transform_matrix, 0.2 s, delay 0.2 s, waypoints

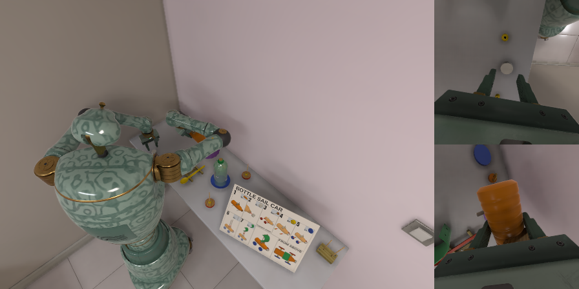R 482 -315 182, 30 -46 -84, 47 -69 55, 64. L 473 -40 59, 0 0 -100, -52 85 0, 46. Base. Camera -510 -426 1230, 65 -2 -76, -3 -100 0
right matrix: 0.829 0.474 0.296 0.482 0.559 -0.689 -0.462 -0.315 -0.015 0.548 -0.836 0.182; gripper: 0.064
left matrix: -0.855 -0.519 0.000 0.473 -0.519 0.854 0.002 -0.040 -0.001 0.002 -1.000 0.059; gripper: 0.046
base: 0.000 0.000 0.000

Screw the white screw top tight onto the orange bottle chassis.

right matrix: 0.829 0.472 0.300 0.482 0.559 -0.690 -0.460 -0.314 -0.010 0.549 -0.836 0.181; gripper: 0.063
left matrix: -0.855 -0.519 -0.001 0.471 -0.519 0.855 0.002 -0.041 0.000 0.002 -1.000 0.030
